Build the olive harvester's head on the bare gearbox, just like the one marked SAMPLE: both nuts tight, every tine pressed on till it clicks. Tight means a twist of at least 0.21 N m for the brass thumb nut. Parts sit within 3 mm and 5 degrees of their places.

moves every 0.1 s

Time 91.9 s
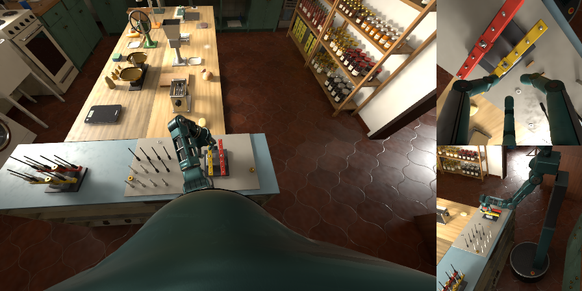C559 R481679357505600502406505466041t500472653i526515653m474515653e485634288

R461509521499471502500t500513495i483490493m517490493
R461522520499471502500t500503500i497498500m503498500
R463528519499471502500t500507498i492495497m508495497
R468531517499474502500t500514494i483490491m517490491
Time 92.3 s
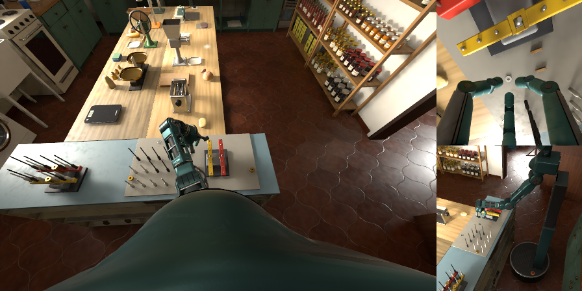C559 R466688365502600501429502430023t500479650i517510650m483510650e480630292

R476532513499480502500t500499501i500500501m500500501
R485529509500486502500t500506498i492495497m508495497
R492524504500492502500t500490505i512507507m487507507
R497517501500497501500i509505504
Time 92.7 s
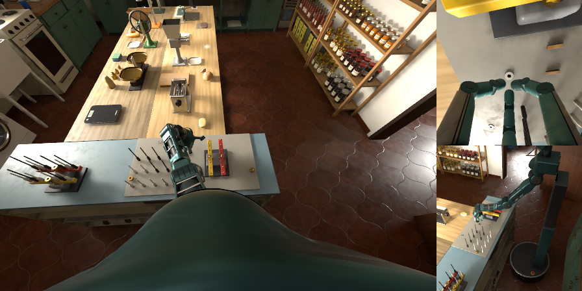C559 R460700368500600499443499418016t500482650i513508650m487508649e477626296

R500509500
hold
hold
R500501500
